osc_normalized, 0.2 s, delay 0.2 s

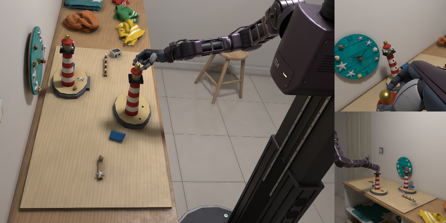R 488 -350 275, 71 47 -53, 55 -83 0, 16, tips 13 19 104, 13 60 105, 5 36 62, -8 33 55, -18 33 50. Base. Camera 669 784 1032, -22 -74 -64, -98 14 17

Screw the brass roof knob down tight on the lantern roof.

[0.005, 0.005, 0.000, 0.000, 0.000, 0.000, 0.77, -0.001, 0.034, 0.000, -0.006, -0.027, 0.000, 0.000, 0.000, 0.000, 0.000, 0.000, 0.000, 0.000, 0.000, 0.000, 0.000, 0.000, 0.000]
